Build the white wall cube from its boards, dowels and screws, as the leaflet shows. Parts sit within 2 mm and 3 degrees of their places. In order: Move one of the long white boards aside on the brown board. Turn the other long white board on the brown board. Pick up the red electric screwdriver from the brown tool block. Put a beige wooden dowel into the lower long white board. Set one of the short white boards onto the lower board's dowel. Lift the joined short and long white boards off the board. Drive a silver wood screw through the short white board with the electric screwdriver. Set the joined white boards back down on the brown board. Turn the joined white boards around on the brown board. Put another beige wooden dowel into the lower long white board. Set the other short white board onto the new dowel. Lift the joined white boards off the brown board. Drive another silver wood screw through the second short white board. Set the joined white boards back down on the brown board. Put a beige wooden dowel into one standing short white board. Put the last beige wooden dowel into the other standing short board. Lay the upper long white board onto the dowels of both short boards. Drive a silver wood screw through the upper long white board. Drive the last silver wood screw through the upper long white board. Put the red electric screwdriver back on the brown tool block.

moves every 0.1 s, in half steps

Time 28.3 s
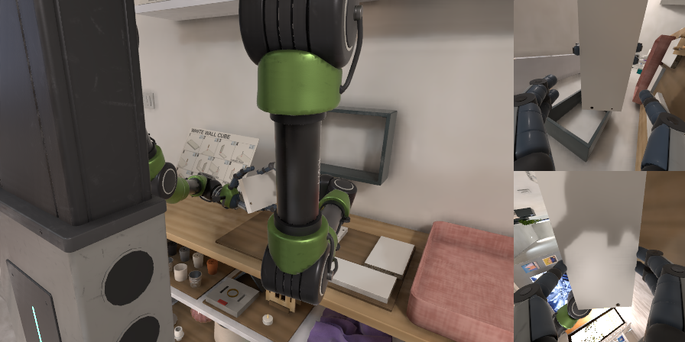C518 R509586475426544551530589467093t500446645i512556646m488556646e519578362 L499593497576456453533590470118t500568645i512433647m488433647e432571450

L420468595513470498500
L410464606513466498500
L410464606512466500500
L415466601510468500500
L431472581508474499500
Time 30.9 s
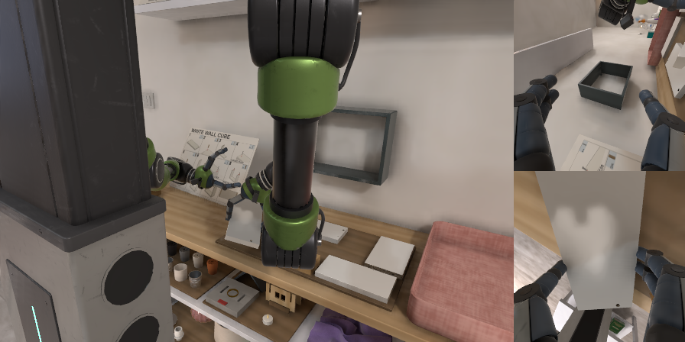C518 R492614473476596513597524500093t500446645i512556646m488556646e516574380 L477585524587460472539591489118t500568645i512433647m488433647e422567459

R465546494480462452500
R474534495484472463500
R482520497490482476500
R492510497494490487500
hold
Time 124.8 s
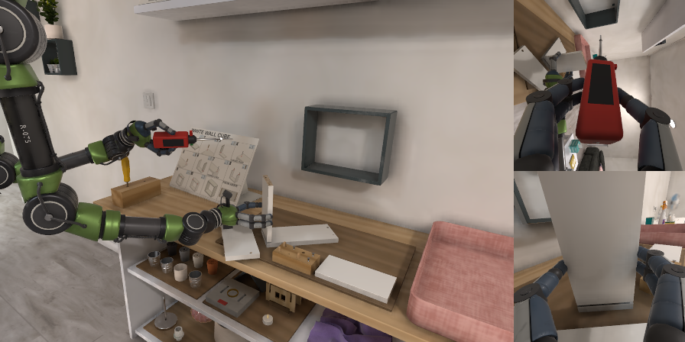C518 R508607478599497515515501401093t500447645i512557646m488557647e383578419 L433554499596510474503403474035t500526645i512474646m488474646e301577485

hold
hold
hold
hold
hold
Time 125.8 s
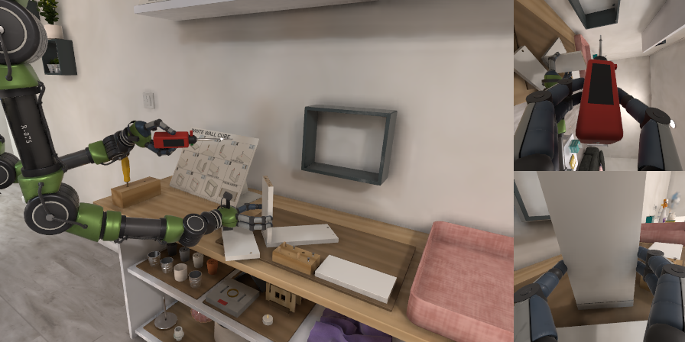C518 R508608478599498515515500401093t500447645i512557646m488557647e383578419 L433554499596510474503403474035t500526645i512474646m488474646e301577485

R496500497
R496498497
hold
hold
hold
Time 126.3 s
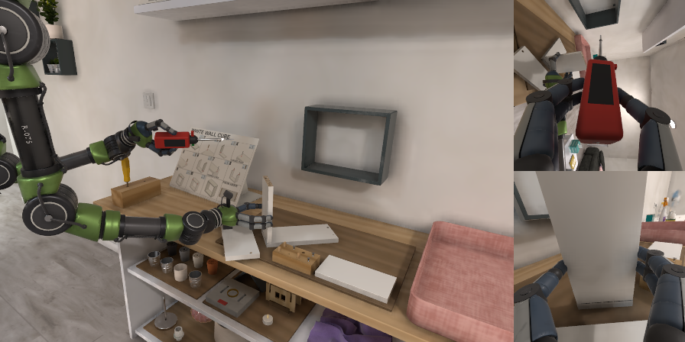C518 R508608478599499515515500401093t500447645i512557646m488557647e382578418 L434554500596510474503403474035t500526645i512474646m488474646e301577485

hold
hold
R496500497
hold
R498494500499498504500
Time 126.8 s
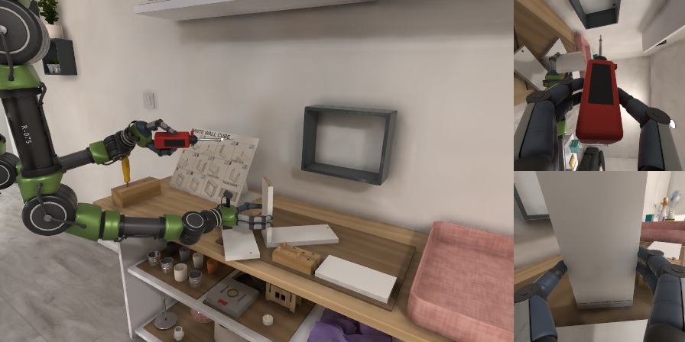C518 R508608478599499515515500401093t500447645i512557646m488557647e382578418 L434554499596510474503403474035t500526645i512474646m488474646e301577485

R502484500499498508500
R508468501497500516500
R514446502496500522500
R512432502497500528500
R498424498496500534500
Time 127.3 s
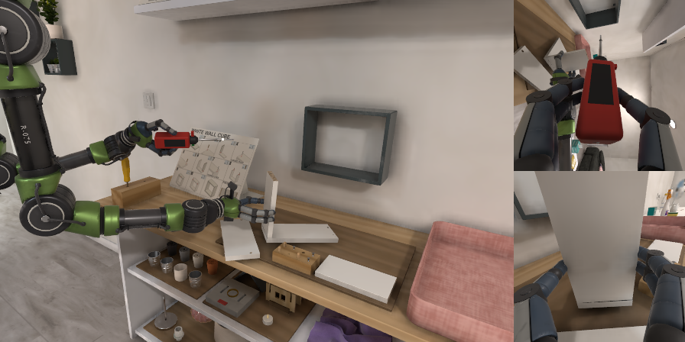C518 R510602479598511516516500401093t500447645i512557646m488557647e380578418 L434554499596510474503403474035t500526645i512474646m488474646e301577485

R481424495496500536500
R457428488493502537500
R436434484494504535500
R420438482494504535500
R412442482494502533500
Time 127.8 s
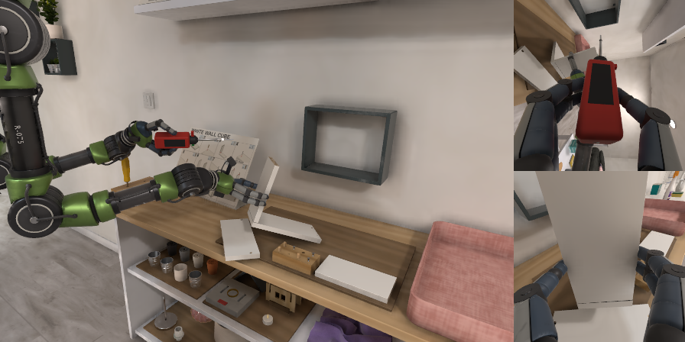C518 R501589478593535515516500401093t500447645i512557646m488557647e375578415 L434554499596510474503403474035t500526645i512474646m488474646e301577485

R410444482496502534500
R416446483496502536500
R431444488495502538500
R455444492493500541500
R490446498492500543500
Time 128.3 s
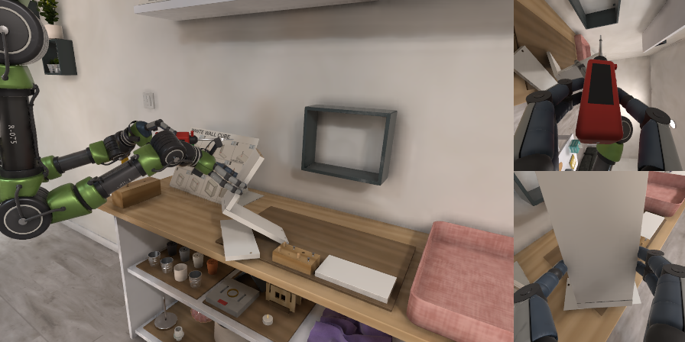C518 R486579475581557512515500401093t500447645i512557646m488557647e372578413 L434554499596510474503403474035t500526645i512474646m488474646e301577485

R524450502492500543500
R555454508494500544500
R575458511494500544500
R585464513494500546500
R591468514492500545500
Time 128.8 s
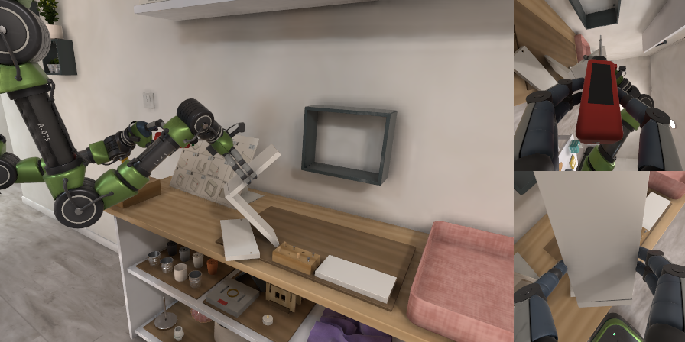C518 R496572476561579509515500401093t500447645i512557646m488557647e399576426 L434554500596510474503403474035t500526645i512474646m488474646e301577485

R593474515492500545500
R595482515492500543500
R595488515494500544500
R595496515492500543500
R595502513492500543500
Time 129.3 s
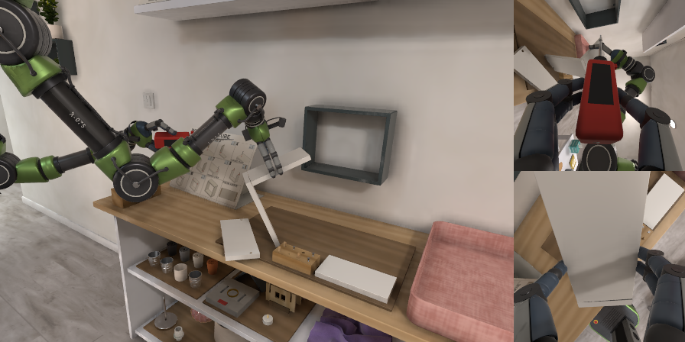C518 R515569479534594505515500401093t500447645i512557646m488557647e429562435 L434554499596510474503403474035t500526645i512474646m488474646e301577485

R595510515492500543500
R591516514492500543500
R583520513493500539500
R563518509494500531500
R541516507496500522500
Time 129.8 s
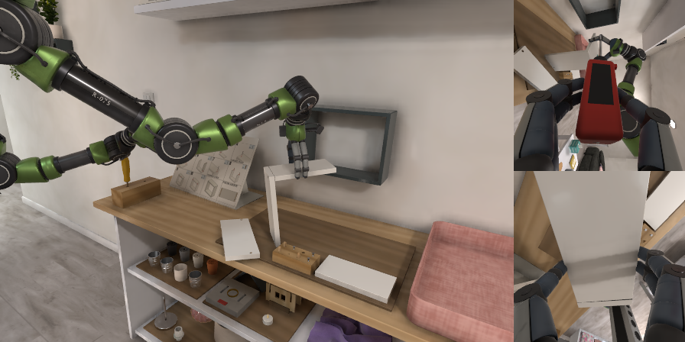C518 R532571482506600500515500401093t500447645i512557646m488557647e452539440 L434554499596510474503403474035t500526645i512474646m488474646e300577485

R520510504
hold
hold
hold
hold
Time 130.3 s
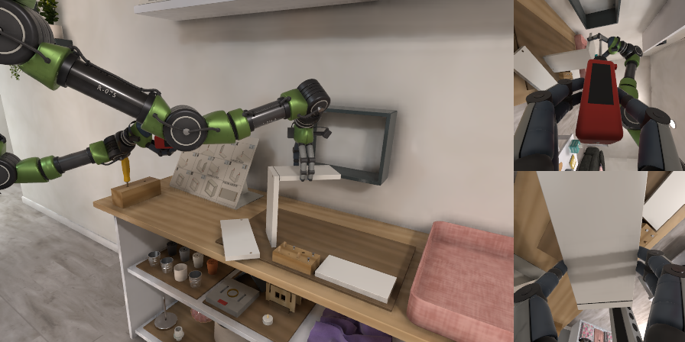C518 R535573482500600500516499401093t500447645i512557646m488557647e456533440 L434554499596510474503403474035t500526645i512474646m488474646e300577485

hold
hold
hold
hold
hold
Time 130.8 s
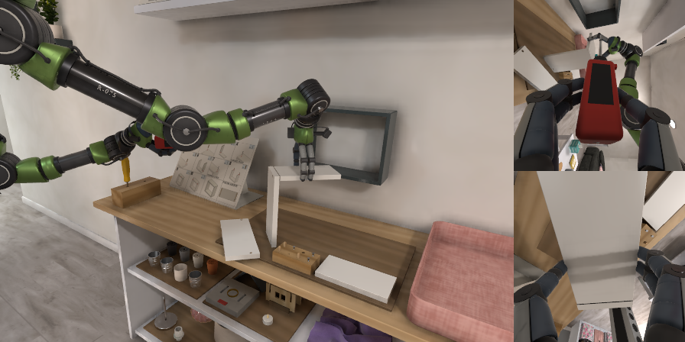C518 R535573482501600499516499401093t500447645i512557646m488557647e456533440 L434554499596510474503403474035t500526645i512474646m488474646e300577485

hold
hold
hold
hold
hold
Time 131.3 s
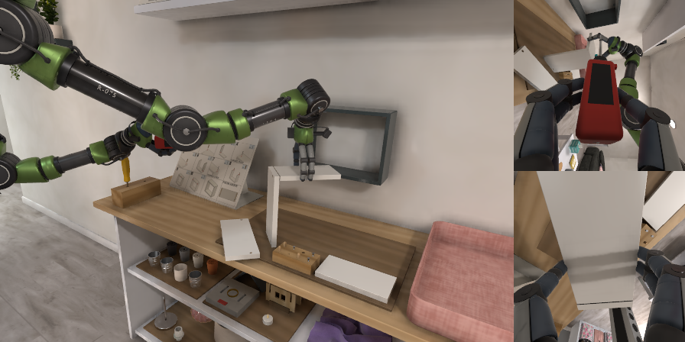C518 R535573482501600499516499401093t500447645i512557646m488557647e456533440 L434554499596510474503403474035t500526645i512474646m488474646e300577485

hold
hold
hold
hold
hold
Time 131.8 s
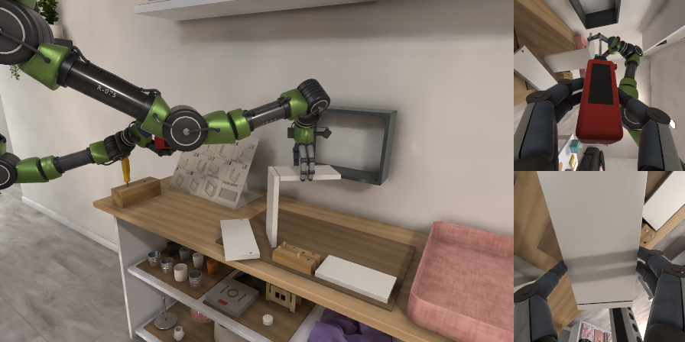C518 R535573482501600500516499401093t500447645i512557646m488557647e456533440 L434554499596510474503403474035t500526645i512474646m488474646e300577485

hold
hold
hold
hold
hold
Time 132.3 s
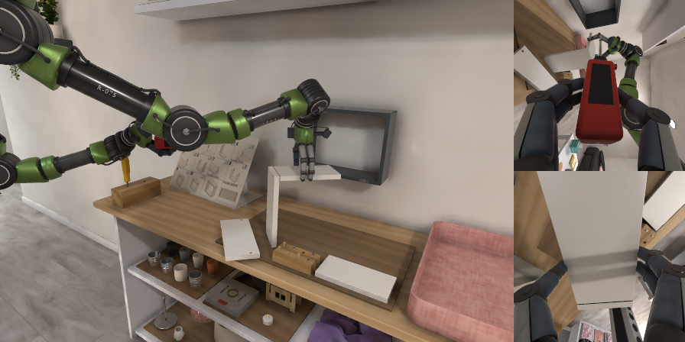C518 R535573482501600499516499401093t500447645i512557646m488557647e456533440 L434554499596510474503403474035t500526645i512474646m488474646e300577485

hold
hold
hold
hold
hold
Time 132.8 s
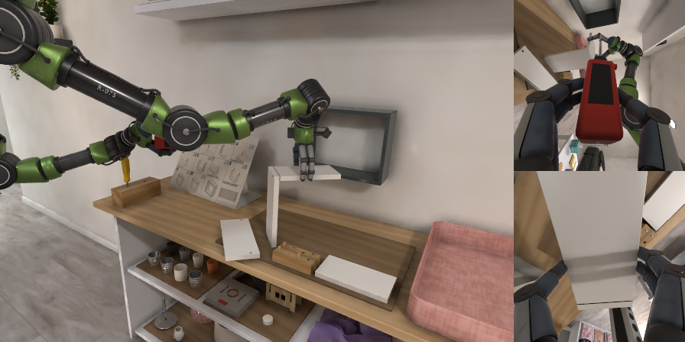C518 R535573482501600499516499401093t500447645i512557646m488557647e456533440 L434554499596510474503403474035t500526645i512474646m488474646e300577485

hold
hold
hold
hold
hold
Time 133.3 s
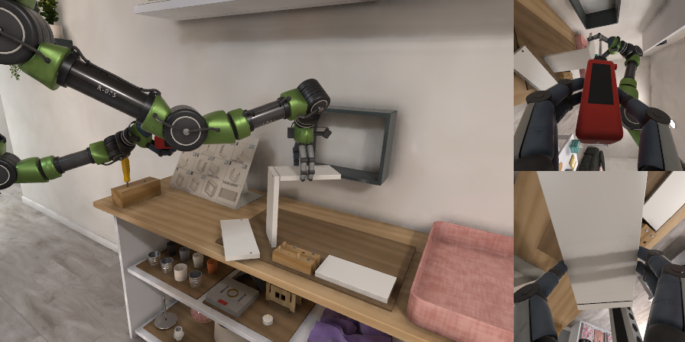C518 R535573482501600499516499401093t500447645i512557646m488557647e456533440 L434554499596510474503403474035t500526645i512474646m488474646e300577485

hold
hold
hold
hold
hold
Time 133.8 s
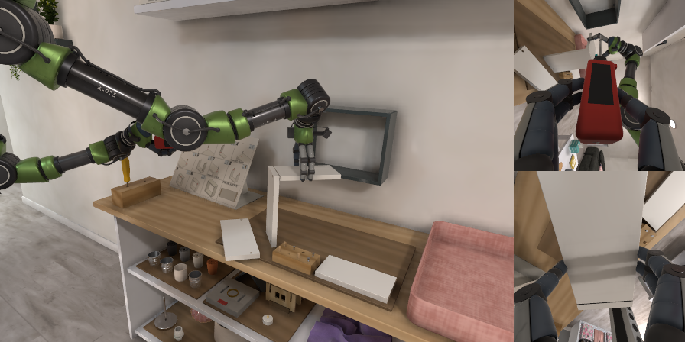C518 R535573482501600499516499401093t500447645i512557646m488557647e456533440 L434554499596510474503403474035t500526645i512474646m488474646e300577485

hold
hold
hold
hold
hold
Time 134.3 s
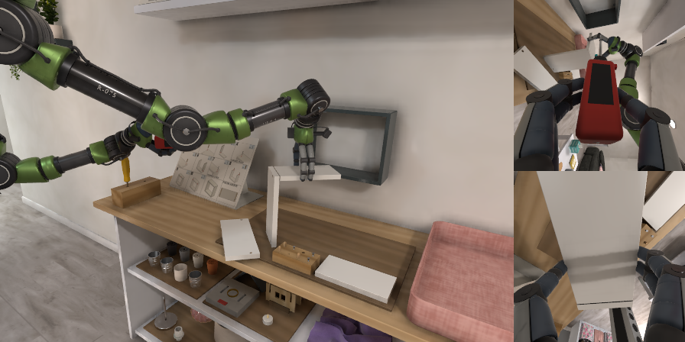C518 R535573482501600500516499401093t500447645i512557646m488557647e456533440 L434554499596510474503403474035t500526645i512474646m488474646e300577485

hold
hold
hold
L505506485
L514516466
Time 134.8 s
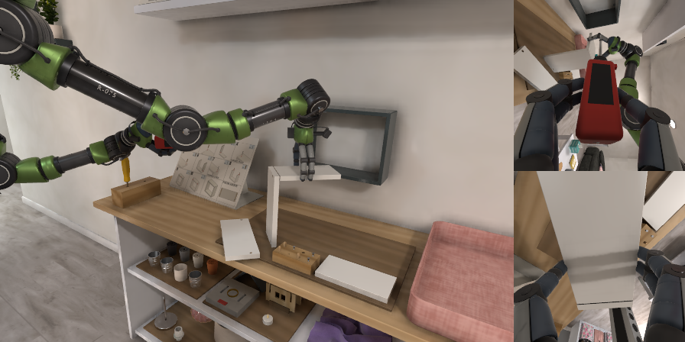C518 R535573482501600499516499401093t500447645i512557646m488557647e456533440 L434555499596510474503403474035t500526645i512474646m488474646e300577485

L530532434
L546546405
L558560382500502500500
L564566371
L566566372
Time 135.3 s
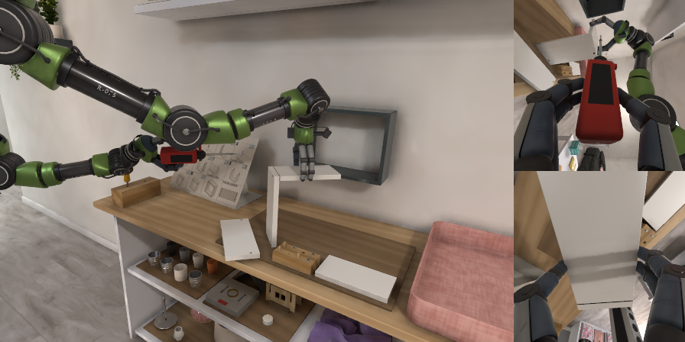C518 R535573482501600499516499401093t500447645i512557646m488557647e456533440 L444564481596510474503403474035t500526645i512474646m488474646e304577483

L566562380500502500500
L567548408
L566532439
L554516469500502500500
L539506489
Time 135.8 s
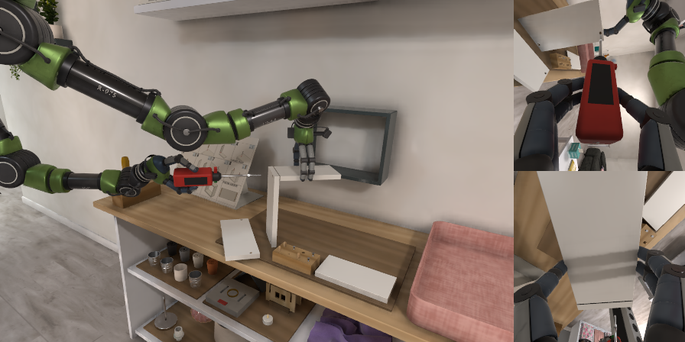C518 R535573482501600499516499401093t500447645i512557646m488557647e456533440 L457574464596510473503403474035t500526645i512474646m488474646e317574481

L521500498
hold
hold
hold
hold
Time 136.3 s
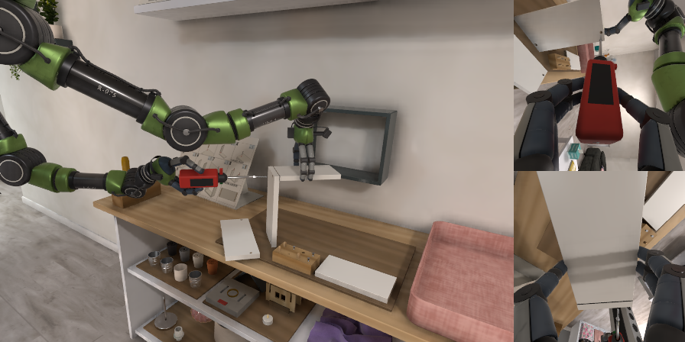C518 R535573482501600499516499401093t500447645i512557646m488557647e456533440 L460574464596510472503403474035t500526645i512474646m488474646e321572481

hold
hold
hold
hold
hold
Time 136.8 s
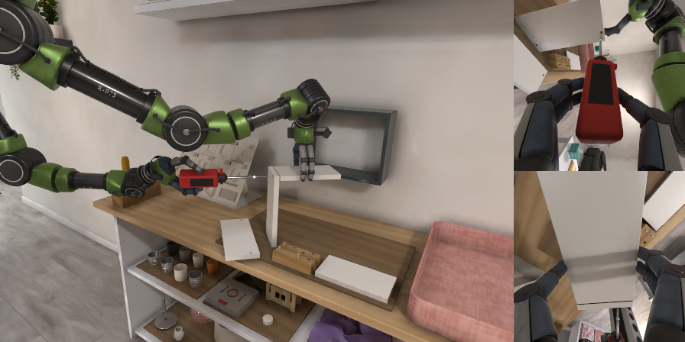C518 R535573482501600499516499401093t500447645i512557646m488557647e456533440 L460574464596510472503403474035t500526645i512474646m488474646e321572481

hold
hold
hold
hold
hold
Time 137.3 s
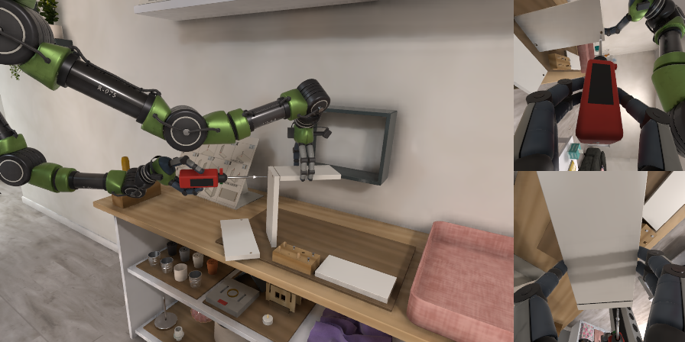C518 R535573482501600499516499401093t500447645i512557646m488557647e456533440 L460574464596510472503403474035t500526645i512474646m488474646e321572481

hold
L502496500
L506494501500500498500t500465484i500529488
L512494502
L516494503
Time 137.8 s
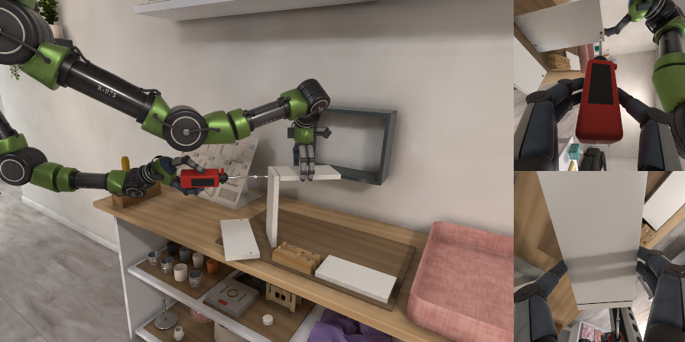C518 R535573482501600499516499401093t500447645i512557646m488557647e456533440 L462574464596510472502403474035t500526645i512474646m488474646e322572481

L516494501
L514496501
L512496502
L510496502
L512496502
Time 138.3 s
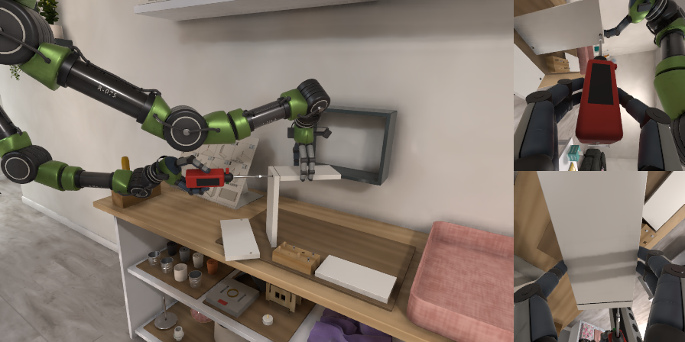C518 R535573482501600499516499401093t500447645i512557646m488557647e456533440 L465574465596510472502403474035t500526645i512474646m488474646e326570481

L512498502
L512498502
L512498502
L510496502
L508498501
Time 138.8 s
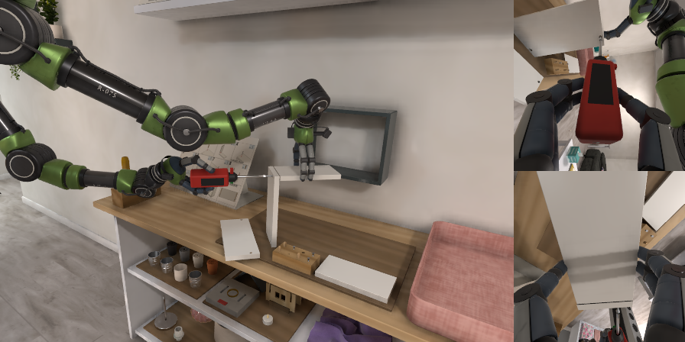C518 R535573482501600499516499401093t500447645i512557646m488557647e456533440 L468574465596510472502403474035t500526645i512474646m488473646e329569481

hold
L502498500
L502496500
L502496500
L502496500
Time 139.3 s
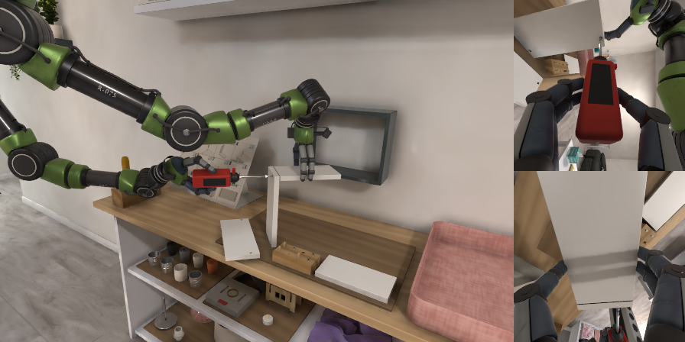C518 R535573482501600499516499401093t500447645i512557646m488557647e456533440 L470574465596510472502403474035t500526645i512474646m488473646e331568481

L502496500
hold
L502496500
hold
hold
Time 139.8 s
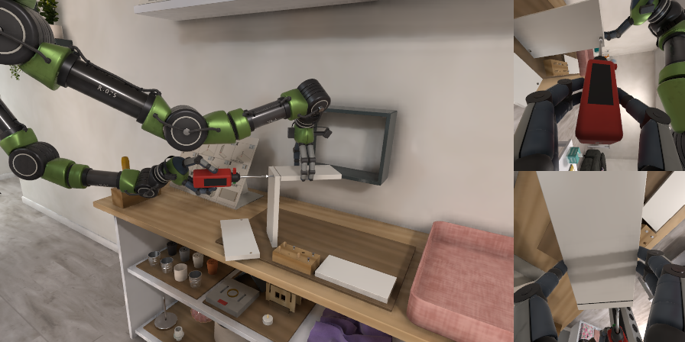C518 R536573482501600500516499401093t500447645i512557646m488557647e456533440 L470574465596510472502403474035t500526645i512474646m488473646e331568482

L500496500
hold
hold
hold
hold
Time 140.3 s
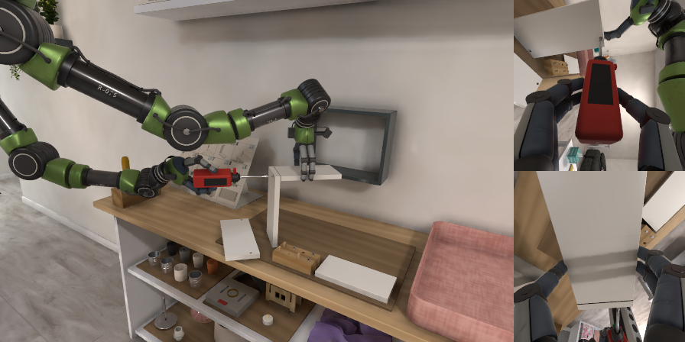C518 R536573482501600500516499401093t500447645i512557646m488557647e456533440 L470574465596509472502403474035t500526645i512474646m488474646e331568482

hold
hold
hold
hold
hold
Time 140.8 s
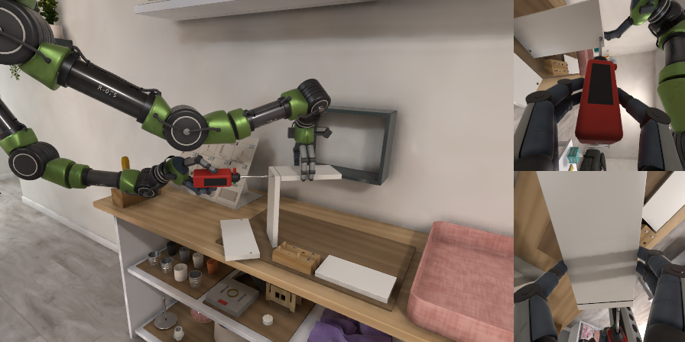C518 R536573482501600500516499401093t500447645i512557646m488557647e456533440 L470574465596509472502403475035t500526645i512474646m488473646e331568482

hold
L500496500
R494496499500502502500 L502496500
R494496499500506502500
R492496499500508500500 L504496501
R492496497500508500500 L506496501
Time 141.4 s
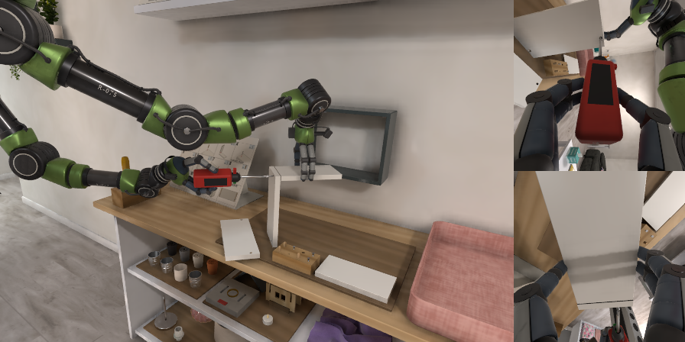C518 R536573482501600499514499401093t500447645i512557646m488557647e456533440 L470574465596509472502403475035t500526645i512474646m488473646e332568482

R492496497500508500500 L506496501
R491496496500508502500 L508496501
R491498496500510502500 L508496501
R490498498500510502500 L510494502
R488498498500510500500 L510494502
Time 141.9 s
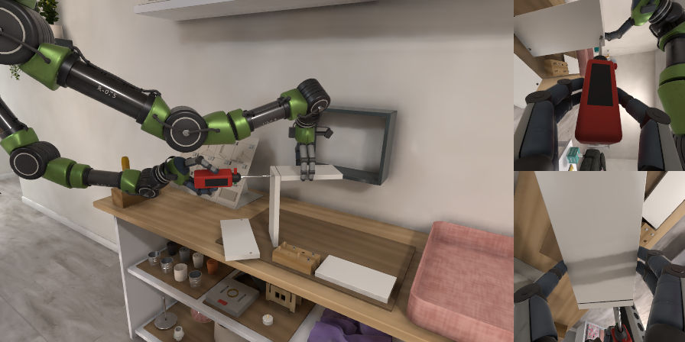C518 R536573482501600500510500400093t500447645i512557647m488557647e456534440 L471575465596510472502403475035t500526645i512474645m488473646e332567482

R488498498500510500500 L512494502
hold
R487500496500508502500
L510494502t500464482i500529491m500529490
hold
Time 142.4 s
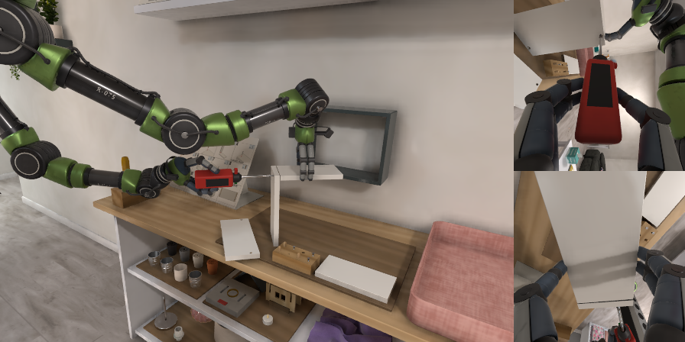C518 R537572482502600500506500400093t500447645i512557647m488557647e455535440 L471575466596510472502403475035t500525644i512473645m488473646e333567482

L512492502
hold
hold
hold
R486498498
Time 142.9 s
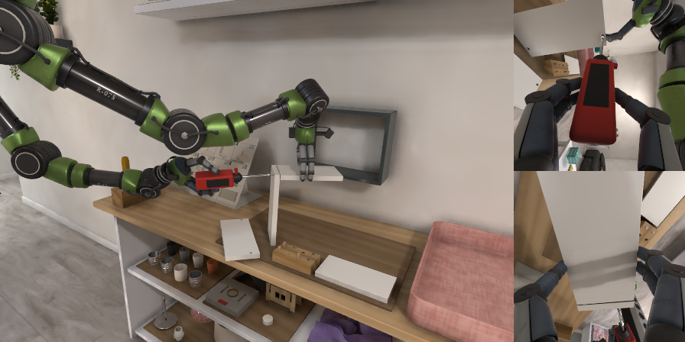C518 R537573482502600500505500400093t500447645i512557647m488557647e455535440 L472575466596510472503403475035t500523643i512471646m488471647e333567482

L510492502
hold
R488498500498504502500
L510492502
hold
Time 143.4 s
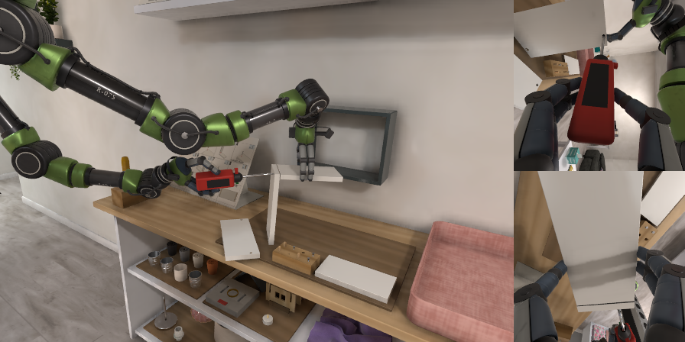C518 R537573482501600500505500400093t500447645i512557647m488557647e455535440 L472575466596510472503403475035t500523643i512471647m488471647e334567482

R486498498
hold
L510492502
hold
L512492502
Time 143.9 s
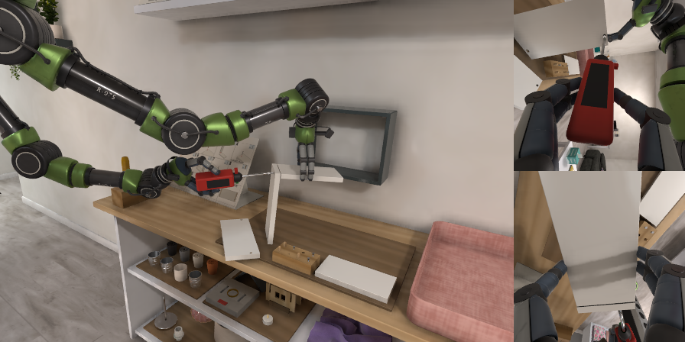C518 R537573482502600500504500400093t500447645i512557647m488557646e455535440 L472575466596510472502403475035t500523643i512471647m488470647e334567482

hold
hold
hold
L512490502
hold
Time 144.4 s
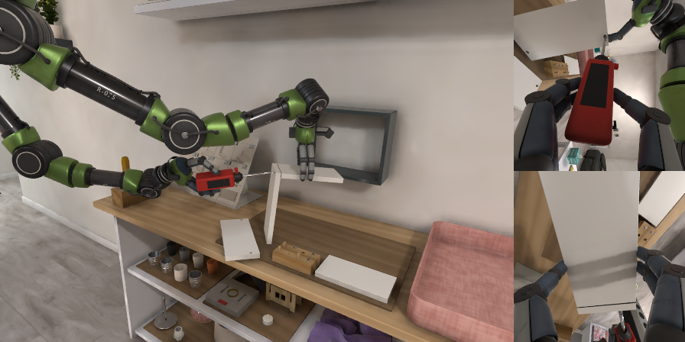C518 R537573482502600500505499400093t500447645i512557647m488557646e455535440 L472575466596510472502403474035t500522643i512470647m488470647e334566482

hold
hold
hold
L510494502t500469485i500532488m500533488
hold
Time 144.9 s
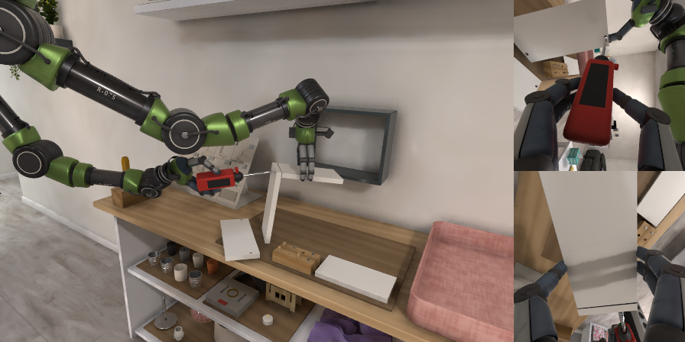C518 R537573482502600500505499400093t500447645i512556647m488557646e455535440 L473575466596509472502403474035t500522642i512470647m488470647e334566482

hold
hold
hold
hold
hold
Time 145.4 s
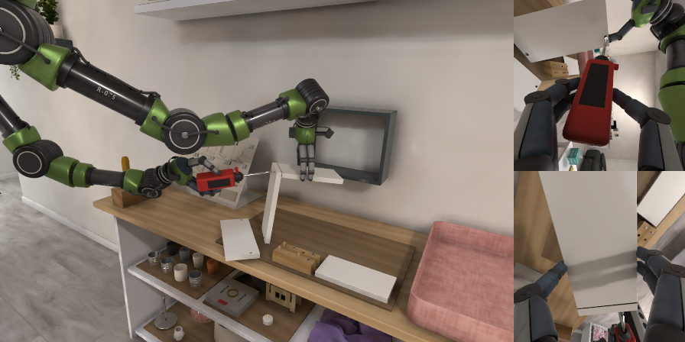C518 R537573482502600500505499400093t500447645i512556647m488557646e455535440 L473575466596509472502403474035t500522642i512470647m488470647e334566482

hold
hold
hold
hold
hold
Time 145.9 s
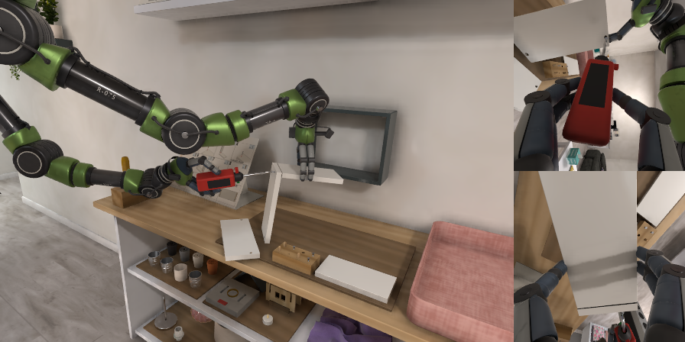C518 R537573482502600500505499400093t500447645i512556647m488557646e455535440 L473575466596509472502403474035t500521642i512470647m488470647e334566482

hold
hold
hold
hold
hold
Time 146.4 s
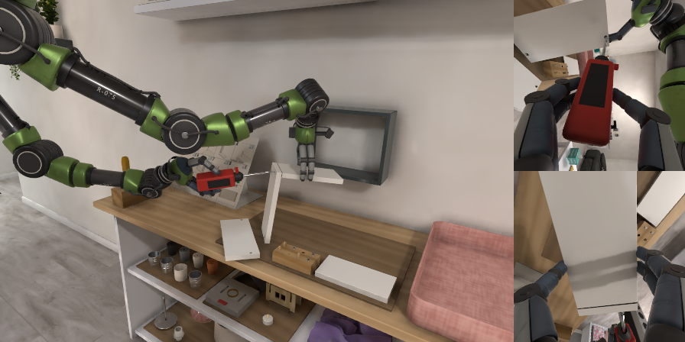C518 R537573482502600500505499400093t500447645i512556647m488557646e455535440 L473575466596509472502403474035t500521642i512470647m488470647e334566482

hold
hold
hold
hold
hold
